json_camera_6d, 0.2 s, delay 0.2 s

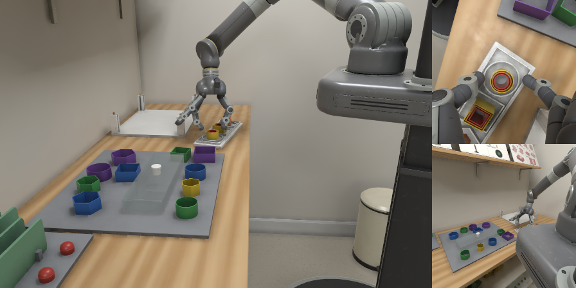R -14 -73 1347, 3 100 2, -98 4 -20, 64, tips 0 -45 176, 30 125 157, 0 42 178, -30 124 157. Camera 472, -1 -94 -35
{"arm": {"position": [-0.014, -0.073, 1.347], "rotation": [0.196, 0.015, -0.980, -0.980, 0.035, -0.196], "gripper": 0.064, "thumb": [0.000, -0.045, 0.176], "index": [0.030, 0.125, 0.157], "middle": [0.000, 0.042, 0.178], "ring": [-0.030, 0.124, 0.157]}}

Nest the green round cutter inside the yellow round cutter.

{"arm": {"position": [-0.024, -0.060, 1.261], "rotation": [0.243, 0.066, -0.968, -0.969, 0.049, -0.240], "gripper": 0.064, "thumb": [0.000, -0.045, 0.176], "index": [0.030, 0.124, 0.157], "middle": [0.000, 0.042, 0.178], "ring": [-0.030, 0.124, 0.157]}}
